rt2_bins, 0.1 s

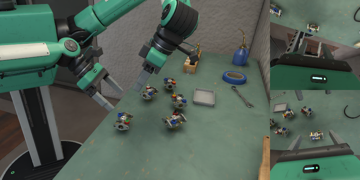R 421 292 124, 41 59 -69, 82 -57 0, 100. L 485 352 203, -26 -37 -89, 82 -57 0, 56. Camera 991 115 495, -79 35 -50, 40 92 1

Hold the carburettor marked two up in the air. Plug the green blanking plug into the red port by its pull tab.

1 128 128 128 128 128 128 24 128 128 128 128 128 128 125
